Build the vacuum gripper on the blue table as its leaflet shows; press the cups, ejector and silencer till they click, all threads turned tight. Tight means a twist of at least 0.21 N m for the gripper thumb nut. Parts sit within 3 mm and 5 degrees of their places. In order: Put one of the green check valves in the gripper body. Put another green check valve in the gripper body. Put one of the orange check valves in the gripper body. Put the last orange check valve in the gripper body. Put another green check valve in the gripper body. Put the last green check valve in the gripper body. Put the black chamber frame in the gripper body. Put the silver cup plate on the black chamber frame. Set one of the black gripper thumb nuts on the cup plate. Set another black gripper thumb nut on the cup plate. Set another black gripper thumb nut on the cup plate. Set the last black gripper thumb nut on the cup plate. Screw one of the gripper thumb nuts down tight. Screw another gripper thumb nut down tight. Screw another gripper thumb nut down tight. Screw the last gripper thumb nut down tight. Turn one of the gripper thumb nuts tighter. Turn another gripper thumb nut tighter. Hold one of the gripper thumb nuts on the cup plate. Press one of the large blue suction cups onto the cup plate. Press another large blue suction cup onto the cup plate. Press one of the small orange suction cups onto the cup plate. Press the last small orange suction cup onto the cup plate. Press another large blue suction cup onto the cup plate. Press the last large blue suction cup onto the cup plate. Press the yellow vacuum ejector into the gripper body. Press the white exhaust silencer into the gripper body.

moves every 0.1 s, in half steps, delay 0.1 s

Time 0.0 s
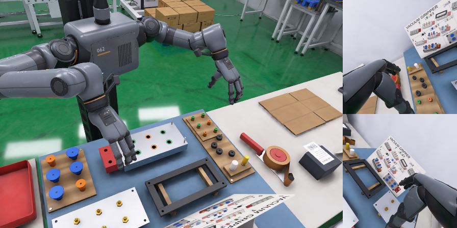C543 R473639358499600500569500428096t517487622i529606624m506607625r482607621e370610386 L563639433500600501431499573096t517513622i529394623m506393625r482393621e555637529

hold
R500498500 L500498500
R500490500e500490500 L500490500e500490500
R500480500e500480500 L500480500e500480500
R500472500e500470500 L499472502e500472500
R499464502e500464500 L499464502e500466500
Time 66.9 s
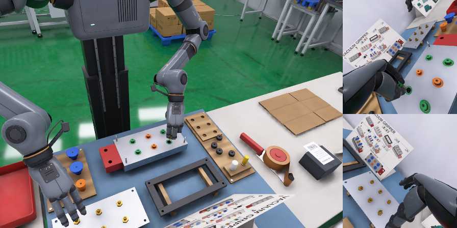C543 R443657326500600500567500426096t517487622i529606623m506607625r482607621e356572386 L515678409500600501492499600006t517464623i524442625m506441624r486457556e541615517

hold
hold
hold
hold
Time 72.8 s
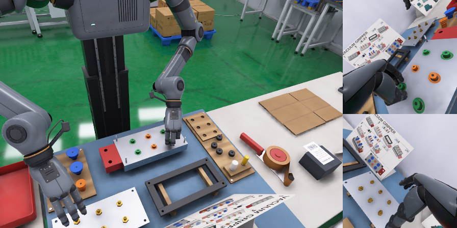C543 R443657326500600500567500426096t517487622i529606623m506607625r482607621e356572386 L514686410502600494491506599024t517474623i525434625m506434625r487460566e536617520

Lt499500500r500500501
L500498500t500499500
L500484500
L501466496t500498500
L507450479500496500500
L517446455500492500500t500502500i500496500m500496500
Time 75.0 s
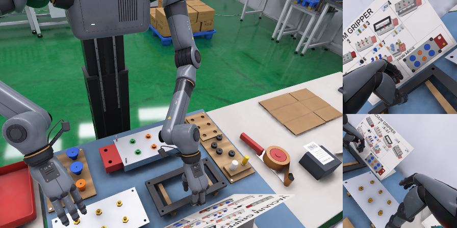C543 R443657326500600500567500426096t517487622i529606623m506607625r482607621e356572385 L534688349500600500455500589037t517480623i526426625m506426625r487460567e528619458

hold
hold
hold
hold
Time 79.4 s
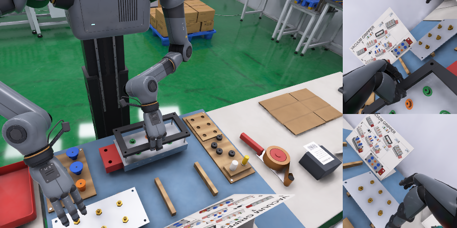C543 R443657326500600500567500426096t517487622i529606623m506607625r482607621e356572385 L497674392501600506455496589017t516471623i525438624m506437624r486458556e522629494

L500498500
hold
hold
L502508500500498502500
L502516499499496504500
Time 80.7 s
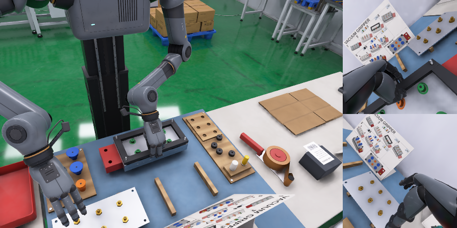C543 R443657326500600500567500426096t517487622i529606623m506607625r482607621e356572386 L498686392500600505453496588017t516471623i525438624m506437624r486457556e522629494

Lt502487497i499506498m500506498
Lt500501500i500499500m500499500
Lt500501500
Lt500501500i500498500m500498500
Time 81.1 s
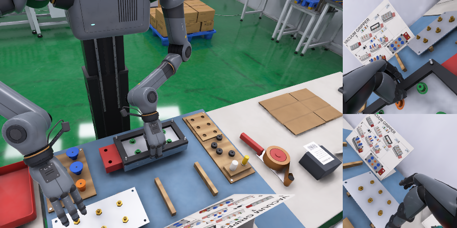C543 R443657326500600500567500426096t517487622i529606623m506607625r482607621e356572386 L498686392500600504453496588021t516474624i525436624m506436625r486457556e522629494

Lt500501500i500498500m500498500
Lt500505500i501494500m500495500r500501502
Lt500507500i501492500m500493500r500501505
Lt500505500i501494500r500501505
Lt500501500r500501505
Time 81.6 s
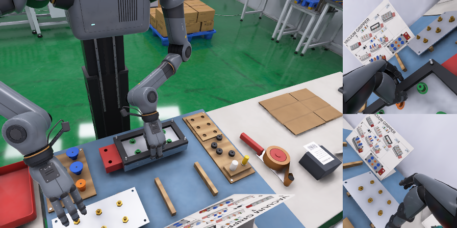C543 R443657326500600500567500426096t517487622i529606623m506607625r482607621e356572386 L498686392500600505453496588033t516479624i526429624m506430625r487458559e522629494

Lr500501505
Lr500501504
Lr500501503
Lr500501502
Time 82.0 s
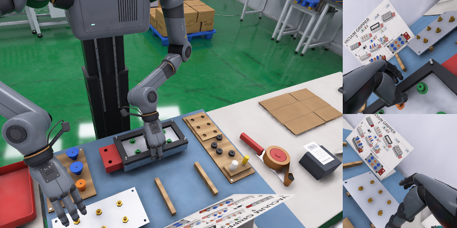C543 R443657326500600500567500426096t517487622i529606623m506607625r482607621e356572386 L498686392500600505453496588035t516479624i526428624m506428625r487459565e522629494

hold
L500498500
L500486500
L499474498
L492462490
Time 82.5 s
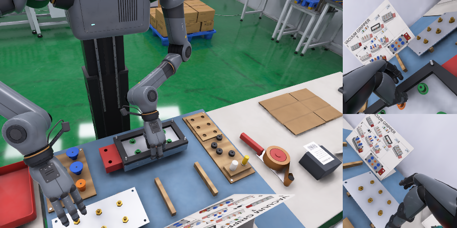C543 R443657326500600500567500426096t517487622i529606623m506607625r482607621e356572386 L498683392500600505453496588035t516479624i526428624m506428625r487460567e522629494

L486456482
L484462480
L488474483
L493486488
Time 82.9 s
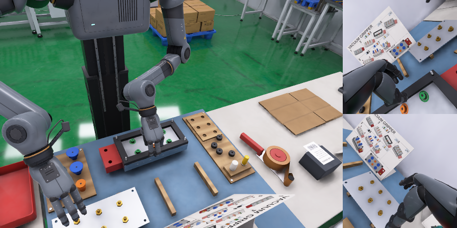C543 R443657326500600500567500426096t517487622i529606623m506607625r482607621e356572386 L495676388500600505453496588035t516479624i526428624m506428625r487460567e520630490

hold
hold
L500500502
hold
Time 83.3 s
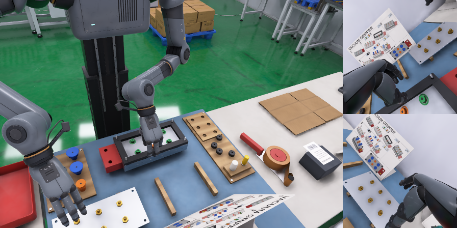C543 R443657326500600500567500426096t517487622i529606623m506607625r482607621e356572386 L494675387500600505453496588035t516479624i526428624m506428625r487460567e520630489

hold
Li500498501m500501499
Lt500507501i501490502m500509495
Lt500520501i502479502m500524478
Lt501529499i503472499m500525463
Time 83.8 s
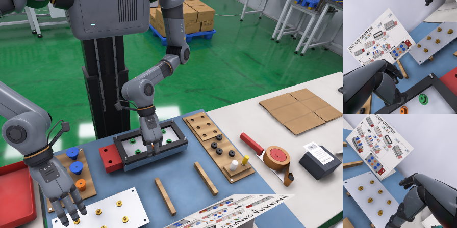C543 R443657326500600500567500426096t517487622i529606623m506607625r482607621e356572386 L494675387500600505453496588041t516486625i527418627m506438618r487460567e520630489

Lt500527497i502477497m500517462
Lt500517497m500506475
Lt500508498m500503489
Lm500501494
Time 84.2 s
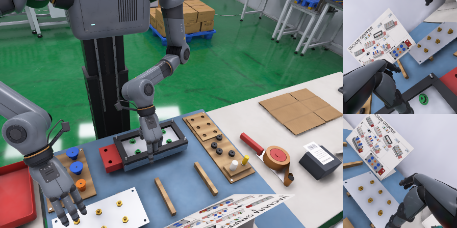C543 R443657326500600500567500426096t517487622i529606623m506607625r482607621e356572386 L494675387500600505453496588069t516512622i529397625m506456580r487460567e520630489

Lm500500495
hold
hold
hold
hold
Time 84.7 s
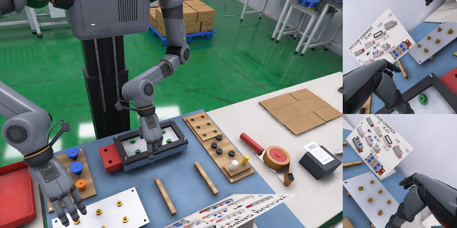C543 R443657326500600500567500426096t517487622i529606623m506607625r482607621e356572386 L494675387500600505453496588070t517513622i529397625m506456575r487460567e520630489

Rm500496500
Rm500476498r501484502
Rm500449481r504457493
Ri500499500m500444457r505438466
Rm500463456r503450448
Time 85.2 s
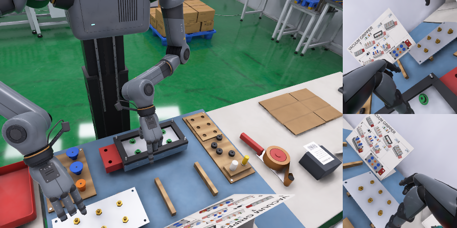C543 R443657326500600500567500426078t517487622i529606624m506558607r486564614e356572386 L494675387500600505453496588070t517513622i529397624m506456575r487460567e520630489

Rm500486472r501476454
Rm500497491
Rm500499495
Rr500500497
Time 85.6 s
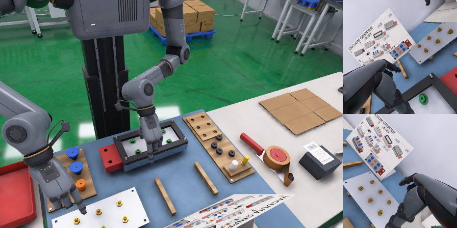C543 R443657326500600500567500426071t517487622i529605624m506544578r487540568e356572386 L494675387500600505453496588070t517513622i529397624m506456575r487460567e520630489

hold
Rr500500499
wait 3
R500500498500498500500i500499501 L500500498t500497501i500501500
R504502491500488498500t500506502i499489502 L495500487498506500500t500488502i499506501
